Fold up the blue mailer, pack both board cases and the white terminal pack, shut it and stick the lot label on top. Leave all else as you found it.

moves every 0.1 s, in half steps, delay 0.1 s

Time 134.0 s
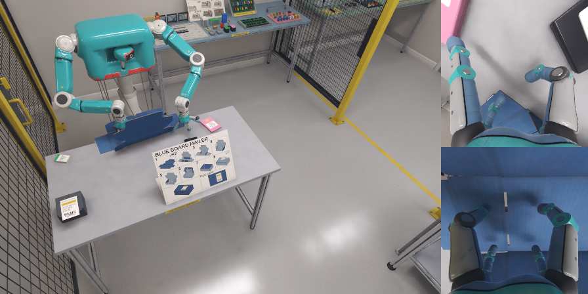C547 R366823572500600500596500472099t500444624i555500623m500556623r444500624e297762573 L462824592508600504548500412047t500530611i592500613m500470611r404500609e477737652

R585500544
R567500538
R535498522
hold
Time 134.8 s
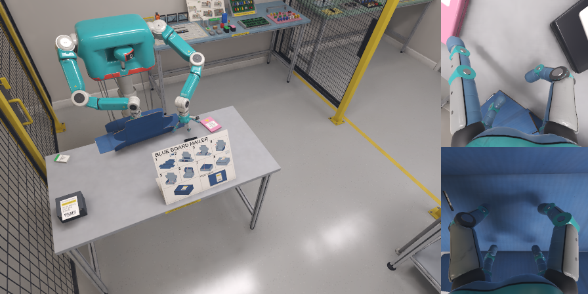C547 R387824583500600500596500472099t500444624i556500623m500556623r444500624e315762579 L462824592508600504548500412047t500530611i592500613m500470611r404500609e477737652

L498496505
hold
hold
hold
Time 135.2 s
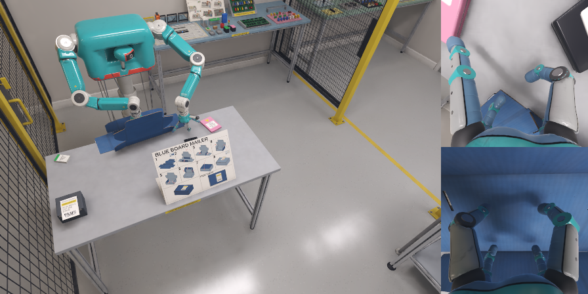C547 R387824583500600500596500472099t500444624i556500623m500556623r444500624e315762579 L462823592508600504548500412047t500530611i592500613m500470611r404500609e477737652

hold
R509506488500506500500 L502498492499502498500
R518514474500510500500 L505498484500504500500
R518510471500508500500 L504498479500504500500
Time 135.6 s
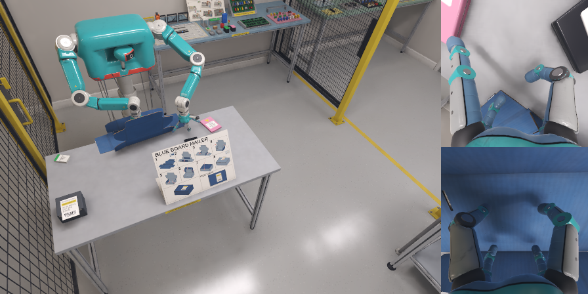C547 R387825582500600500596500471099t500444624i556500623m500556623r444500624e316762579 L462824592509600504548499412047t500530611i592500613m500470611r404500609e477737652

R514502476 L504496479500504500500
R512498480 L503496477500506500500
R511496482 L504496479
R507496487
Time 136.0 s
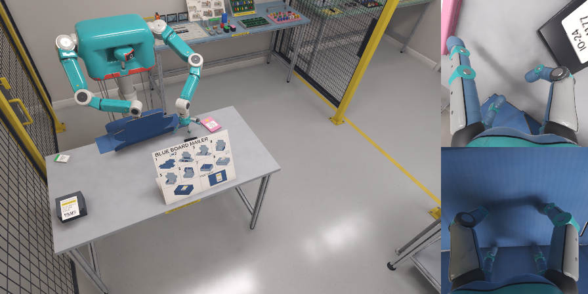C547 R391827576500600500594500467099t500444624i556500623m500556623r444500624e320761580 L463824587508600504544500410047t500530611i592500613m500470611r404500609e474738648

R499498498 L501498497
R476496514
R454496524e452512488
R451502523
